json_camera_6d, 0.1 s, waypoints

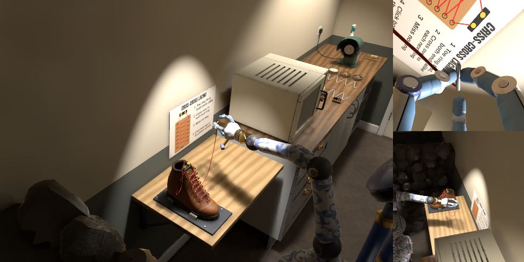R 105 -35 1758, -62 -35 70, -16 -82 -55, 24, tips 0 -11 147, 9 5 147, -33 20 149. Base. Camera 2038, 5 -84 -54
{"arm": {"position": [0.105, -0.035, 1.758], "rotation": [-0.765, 0.459, -0.452, -0.163, -0.817, -0.553], "gripper": 0.024, "thumb": [0.000, -0.011, 0.147], "index": [0.009, 0.005, 0.147], "middle": [-0.033, 0.020, 0.149]}, "base": [0.000, 0.000, 0.000]}

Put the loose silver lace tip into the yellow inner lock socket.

{"arm": {"position": [0.070, -0.016, 1.719], "rotation": [-0.635, 0.687, -0.353, -0.288, -0.635, -0.717], "gripper": 0.009, "thumb": [0.000, -0.008, 0.145], "index": [0.005, 0.001, 0.144], "middle": [-0.034, 0.020, 0.149]}, "base": [0.000, 0.000, 0.000]}
